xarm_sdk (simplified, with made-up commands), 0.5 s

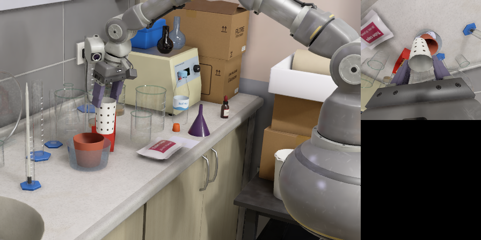R 700 143 206, 26 0 -96, 0 100 0, 57. Camera -448 1201 695, 60 -73 -33, -76 -65 6
arm.set_servo_cartesian([699.9, 142.6, 206.3, 180.0, 15.2, -180.0])
arm.set_gripper_position(515)

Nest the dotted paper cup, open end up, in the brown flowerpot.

arm.set_servo_cartesian([737.3, 169.3, 197.0, 179.8, 15.9, -180.0])
arm.set_gripper_position(503)
